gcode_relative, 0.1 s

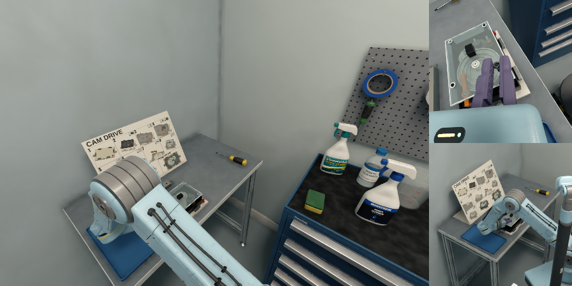R 521 131 102, 20 -94 -27, -98 -20 -1, 10. Base. Camera 23 152 682, 79 -31 -53, -37 -93 0

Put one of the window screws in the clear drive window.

G91 G1 X-1.8 Y0.2 Z-4.1 A-0.8 B0.0 C0.2 S0.2
